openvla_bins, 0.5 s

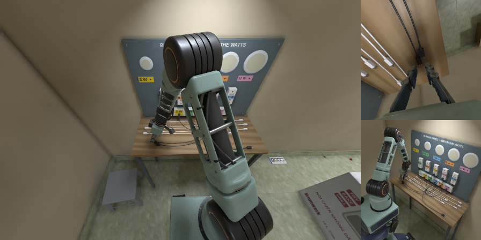R -175 120 768, -37 61 70, -13 72 -69, 26. Base. Camera 683, 0 -69 -72

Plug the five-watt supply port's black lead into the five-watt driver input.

128 131 143 127 124 123 43 128 128 128
